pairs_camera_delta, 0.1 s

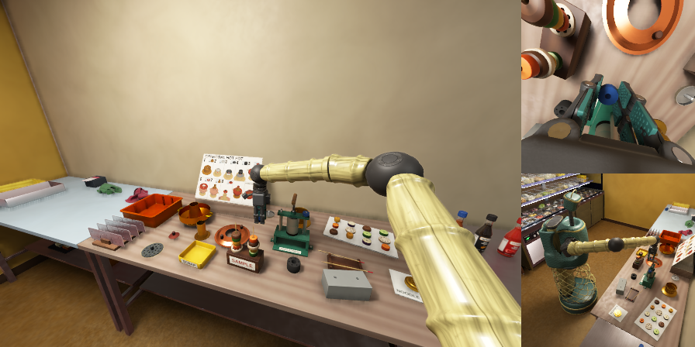R -2 220 858, 1 94 33, 20 -33 93, 28. Base. Camera 1451, 0 -95 -32

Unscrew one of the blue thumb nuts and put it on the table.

position x=-6 y=+19 z=+6 rotation rx=+0.2 ry=+16.4 rz=+5.9 grip=-9 | base forward=+0 left=+0 turn_left=+0.0
